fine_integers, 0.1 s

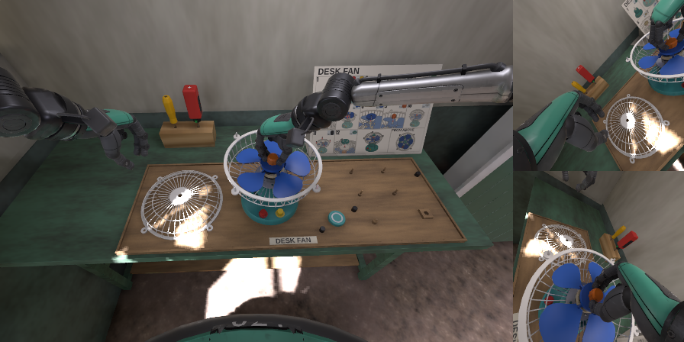R 467 -40 1028, 0 -1 -100, 57 82 -1, 21, tips 15 29 124, 24 64 125, 7 66 126, -10 40 64, -21 40 58. L 410 254 1091, 0 0 -100, -98 22 0, 23, tips 15 -28 124, 24 -66 125, 7 -65 126, -10 -40 66, -21 -39 60. Base. Head 0 49. Camera 87 1 1429, 64 0 -76, 0 -100 0
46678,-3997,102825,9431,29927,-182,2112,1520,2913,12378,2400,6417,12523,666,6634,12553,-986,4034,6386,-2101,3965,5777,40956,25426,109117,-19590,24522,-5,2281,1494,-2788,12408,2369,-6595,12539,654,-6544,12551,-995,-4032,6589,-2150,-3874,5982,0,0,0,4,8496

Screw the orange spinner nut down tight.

46688,-4087,102793,13883,28161,-191,592,1631,3689,12147,2300,5817,12423,566,5934,12353,-988,4036,6168,-2014,3943,5546,40995,25382,108999,-19594,24529,16,2242,1497,-2829,12405,2367,-6600,12538,653,-6496,12546,-998,-4094,6567,-2116,-3857,5905,-4,-21,-3,6,8486
